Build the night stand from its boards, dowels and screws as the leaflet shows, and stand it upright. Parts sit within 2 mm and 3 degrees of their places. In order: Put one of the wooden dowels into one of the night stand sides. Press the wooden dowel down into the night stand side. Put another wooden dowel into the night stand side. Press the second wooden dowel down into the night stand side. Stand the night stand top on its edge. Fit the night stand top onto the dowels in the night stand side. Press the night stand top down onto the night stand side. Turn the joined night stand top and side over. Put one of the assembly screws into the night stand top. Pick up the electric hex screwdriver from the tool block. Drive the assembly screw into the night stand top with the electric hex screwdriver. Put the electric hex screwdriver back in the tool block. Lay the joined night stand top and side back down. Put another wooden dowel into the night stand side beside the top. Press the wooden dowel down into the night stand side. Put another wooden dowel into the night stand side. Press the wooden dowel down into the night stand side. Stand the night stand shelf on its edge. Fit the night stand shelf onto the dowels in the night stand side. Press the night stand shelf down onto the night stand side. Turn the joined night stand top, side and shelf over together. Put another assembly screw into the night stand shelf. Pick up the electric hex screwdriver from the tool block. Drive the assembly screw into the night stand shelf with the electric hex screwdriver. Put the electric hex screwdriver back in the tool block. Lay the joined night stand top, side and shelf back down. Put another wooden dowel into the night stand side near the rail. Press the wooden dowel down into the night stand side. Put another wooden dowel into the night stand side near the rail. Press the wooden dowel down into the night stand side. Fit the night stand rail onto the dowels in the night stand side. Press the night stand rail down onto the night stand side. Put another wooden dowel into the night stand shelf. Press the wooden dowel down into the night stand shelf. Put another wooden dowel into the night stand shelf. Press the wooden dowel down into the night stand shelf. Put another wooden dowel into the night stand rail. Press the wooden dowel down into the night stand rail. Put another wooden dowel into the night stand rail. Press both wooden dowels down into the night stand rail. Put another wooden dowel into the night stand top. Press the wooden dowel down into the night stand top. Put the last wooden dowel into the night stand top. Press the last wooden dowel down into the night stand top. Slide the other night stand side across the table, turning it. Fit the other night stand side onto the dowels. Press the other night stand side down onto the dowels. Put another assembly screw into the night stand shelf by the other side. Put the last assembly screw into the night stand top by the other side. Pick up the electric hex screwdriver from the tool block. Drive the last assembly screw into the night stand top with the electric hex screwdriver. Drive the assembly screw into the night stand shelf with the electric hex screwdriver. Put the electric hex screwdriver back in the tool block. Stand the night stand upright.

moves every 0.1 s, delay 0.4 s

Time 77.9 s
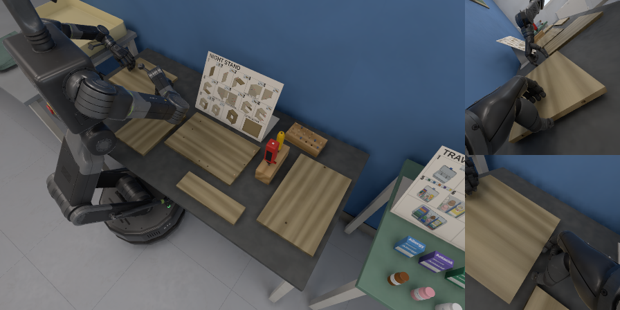C556 R397760531464593499541517589032t515514624i514578625m506543574r490540566l478539560e439699438 L341755577522596485421527554048t514489625i521426625m504426625r488425622l473423609e285676544

R492500502 L524457484504501506500
R492500502i510509500 L527457482504501506500
R492500501i509507500 L528459481503501506500t503463490
R493500501501496503500i509506500 L530461479503501505500
R494500500502496505500i509504500 L531462478503501505500
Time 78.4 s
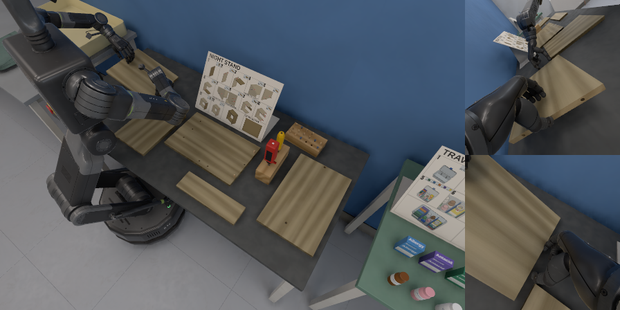C556 R398760530464593499542517589035t515514624i514585626m506544574r490540566l478539560e439699437 L345738575511599493418513556046t515487624i521426625m504426625r488425622l473423609e276664544

R495500499503496506500i508503501 L533464477503501505500t502464490
R496500498503496506500i507502501e505499496 L534465476502500505500e512497508
R497499498503496506500i506501501 L535468475502500504500
R497500498503496506500i506499500 L535470474501501503500t502467491
R497500498503497506500i505498500 L537473473501501502500t503469492
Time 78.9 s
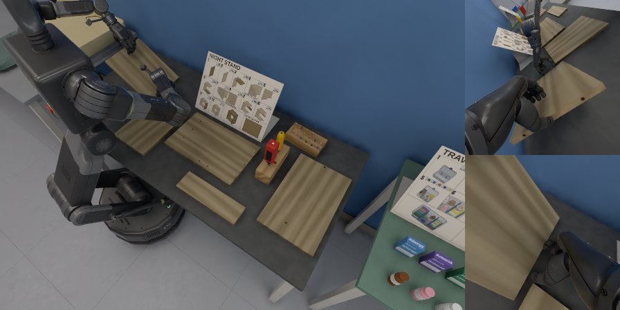C556 R399761529462592501542517589035t515514624i516585625m506544574r490540566l478539560e440700436 L354719569498600502418497557045t515485624i521426625m504426625r488425622l473423609e274656544

R498499497503497506500i505497500 L538476472500501502500t503471493
R498499497503497506500i505495501 L537479472500501502500t504472494
R498498498503498505500i504494501 L535482473t504473494
R497497498503498505500i503493501 L534486475499501500500t504474495
R497496498503498505500i502492500 L531489476
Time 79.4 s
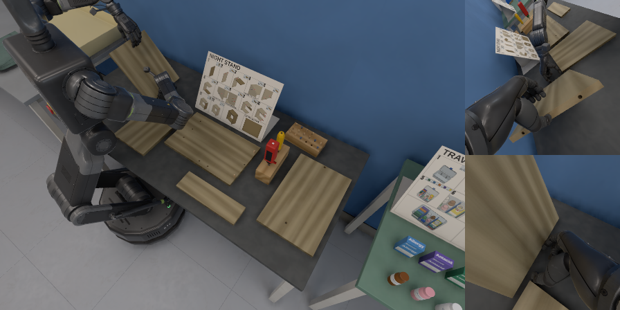C556 R401761528455589504539515591036t515514624i517586625m506544574r490540566l478539560e443700432 L367702560491599508418488556040t513481623i521426625m504426625r488425622l473423609e281655548

R497496498503498504500i501491500 L528493478t504475495
R497495499503498504500i501490500 L526495479
R497495499503498503500i502490500 L522499482
R498495499503499503500i502490499 L517502485t505477495
Ri502490499 L512504489t505479496
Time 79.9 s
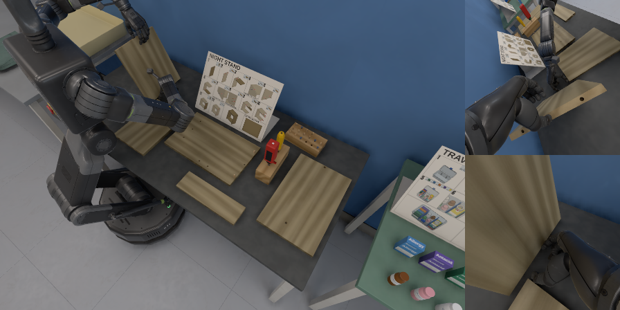C556 R402761527450586507538515591035t515514624i518585626m506544574r490540566l478539560e444701429 L381692550488599510419484556040t513481624i521426625m504426625r488425622l473423609e294657553

Ri502490499 L508505492t505483497
R496494500 L505507494t504487498
Ri500499500 L502506496t503495500
Ri500502501 Lt503502501
Ri500504501 Lt503506502
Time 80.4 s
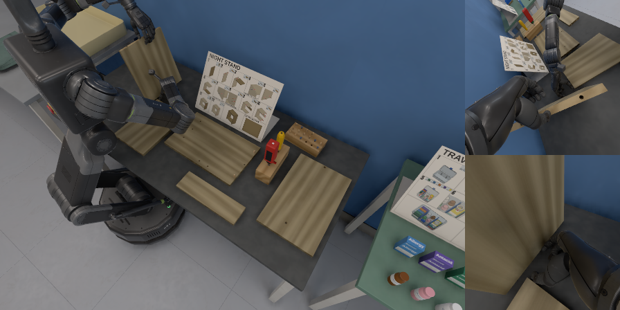C556 R402761527447584509537514592031t515514624i516576625m506544574r490540566l478539560e445701427 L389688545488599510419485556028t515469622i521426625m504426625r488425622l473423609e303658555

Ri499505501 Lt503508502
Ri499507501 Lt503508502
Ri499508500 Lt503506502
Ri499508500 Lt503503501
Ri499508500 Lt503500501
